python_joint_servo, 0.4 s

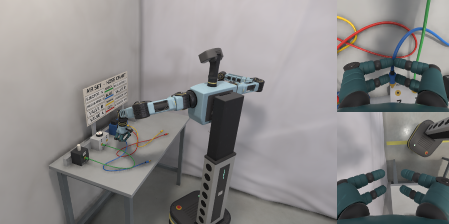R joints 90 104 -86 129 -87 93 85, 319 -409 240, 0 0 -100, -50 87 0, 26, tips 19 -21 109, 19 22 109, -19 21 109, -19 -21 109. L joints 76 88 -102 96 -96 66 122, 373 509 72, -3 4 -100, -39 92 5, 0, tips 18 7 107, 19 -7 106, -19 -12 106, -19 11 107. Torso joints 802. Base. Camera -932 1106 971, 72 -55 -42, -59 -81 4
right.servo_j([1.578, 1.823, -1.503, 2.246, -1.526, 1.629, 1.475])
right.gripper.move(0.026)
right.move_thumb(0.019, -0.021, 0.109)
right.move_index(0.019, 0.022, 0.109)
right.move_middle(-0.019, 0.021, 0.109)
right.move_ring(-0.019, -0.021, 0.109)
left.servo_j([1.332, 1.541, -1.782, 1.668, -1.669, 1.156, 2.125])
left.gripper.move(0.000)
left.move_thumb(0.018, 0.007, 0.107)
left.move_index(0.019, -0.007, 0.106)
left.move_middle(-0.019, -0.012, 0.106)
left.move_ring(-0.019, 0.011, 0.107)
torso.move(0.802)
base.move(0.000, 0.000, 0.000)

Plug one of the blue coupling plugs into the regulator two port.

right.servo_j([1.576, 1.827, -1.507, 2.248, -1.529, 1.624, 1.474])
right.move_thumb(0.019, -0.022, 0.109)
right.move_index(0.019, 0.021, 0.109)
left.servo_j([1.341, 1.295, -1.902, 1.308, -1.558, 1.058, 2.150])
left.move_thumb(0.018, -0.005, 0.096)
left.move_index(0.019, 0.011, 0.089)
left.move_middle(-0.019, 0.007, 0.090)
left.move_ring(-0.019, -0.008, 0.090)
torso.move(0.804)
